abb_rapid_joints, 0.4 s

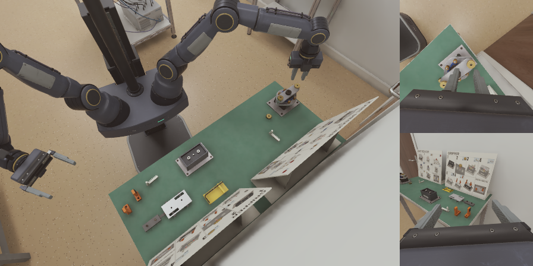R joints 36 4 -13 116 68 79 40, 406 -312 213, 68 71 -20, 73 -67 11, 110. L joints 40 26 -20 56 -2 79 -88, 354 665 153, 4 5 -100, 52 85 6, 30. Torso joints 472. Base. Camera 777 53 890, -43 15 -89, 41 91 -4
T_ROB_R: MoveAbsJ [36.5,4.1,-12.9,116.1,68.3,78.6,40.4], vmax, fine, tool0;
T_ROB_R: g_MoveTo 110.0;
T_ROB_L: MoveAbsJ [39.9,25.8,-19.5,56.0,-2.5,78.8,-87.5], vmax, fine, tool0;
T_ROB_L: g_MoveTo 30.4;
Set_torso [472.4];
Set_base [0.0,0.0,0.0];

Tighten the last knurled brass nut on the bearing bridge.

T_ROB_R: MoveAbsJ [36.4,4.2,-12.9,116.0,68.3,78.6,40.4], vmax, fine, tool0;
T_ROB_L: MoveAbsJ [30.6,7.6,-20.8,81.5,-13.6,57.2,-79.4], vmax, fine, tool0;
